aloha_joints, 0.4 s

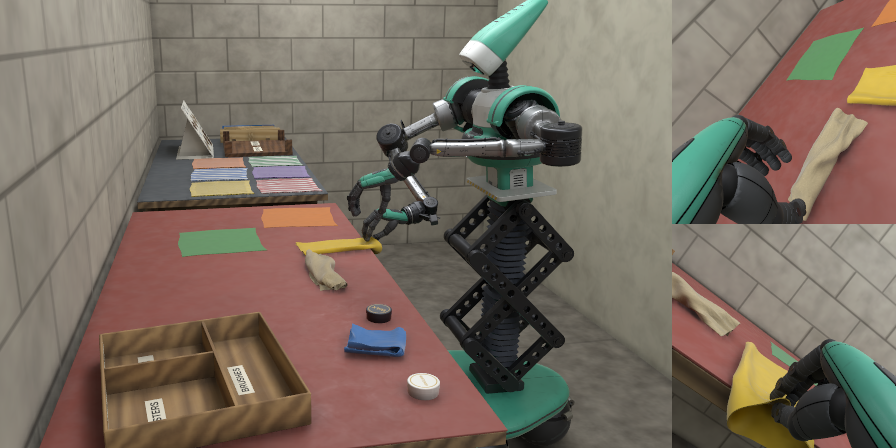R joints 72 16 -125 106 -23 -92 121, 438 35 19, 66 10 -74, 74 10 67, 0, tips 13 41 124, 21 54 126, 4 54 125, -12 53 122, -28 54 110. L joints 58 86 -58 109 91 -39 -8, 510 336 186, 16 -7 -98, -87 46 -17, 40, tips 15 -19 125, 21 -74 125, 4 -74 125, -13 -75 122, -28 -77 109. Torso joints 279. Base. Camera 864 1977 641, -16 -95 -28, -99 16 0
[1.017, 1.498, -1.013, 1.908, 1.583, -0.688, -0.132, 0.41, 0.015, -0.019, 0.125, 0.021, -0.074, 0.125, 0.004, -0.074, 0.125, -0.013, -0.075, 0.122, -0.028, -0.077, 0.109, 1.262, 0.285, -2.186, 1.851, -0.410, -1.611, 2.111, 0.00, 0.013, 0.041, 0.124, 0.021, 0.054, 0.126, 0.004, 0.054, 0.125, -0.012, 0.053, 0.122, -0.028, 0.054, 0.110, 0.279, 0.000, 0.000, 0.000]

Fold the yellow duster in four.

[1.016, 1.498, -1.013, 1.908, 1.584, -0.688, -0.132, 0.41, 0.015, -0.020, 0.125, 0.021, -0.074, 0.125, 0.004, -0.074, 0.125, -0.013, -0.074, 0.122, -0.028, -0.077, 0.109, 1.250, 0.290, -2.193, 1.875, -0.425, -1.638, 2.105, 0.17, 0.015, 0.031, 0.124, 0.021, 0.062, 0.125, 0.004, 0.062, 0.125, -0.012, 0.062, 0.122, -0.028, 0.063, 0.109, 0.279, 0.000, 0.000, 0.000]
